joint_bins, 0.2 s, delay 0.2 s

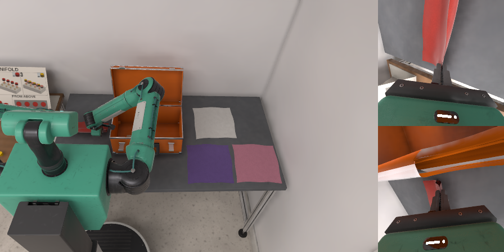R joints 100 8 -127 103 -118 57 20, 570 12 56, 42 0 -91, -91 1 -42, 3. L joints 96 45 -124 117 52 -57 -2, 568 215 56, 41 -1 -91, -91 0 -41, 3. Torso joints 708. Base. Camera -436 -363 1329, 64 -8 -77, -3 -100 8

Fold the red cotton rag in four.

123 124 124 135 109 139 146 0 119 131 128 136 101 121 144 13 128 128 128 128
